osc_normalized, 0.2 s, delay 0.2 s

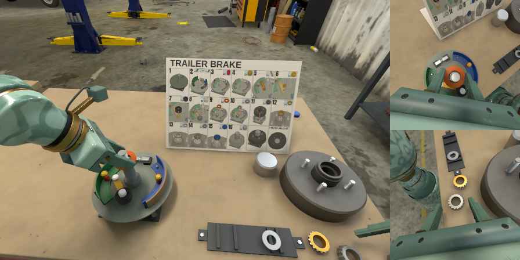R 211 -391 870, 18 62 -77, 96 -28 -1, 62. L 476 87 976, 25 -44 -86, -88 -47 -1, 46. Base. Head -12 42. Camera 182 -17 1299, 73 -15 -67, -21 -98 0

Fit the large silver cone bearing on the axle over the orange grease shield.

[0.014, 0.051, -0.075, 0.000, 0.000, 0.000, -0.12, 0.003, -0.001, -0.162, 0.000, 0.000, 0.000, 0.22, 0.000, 0.000, 0.000, 0.000, 0.000]
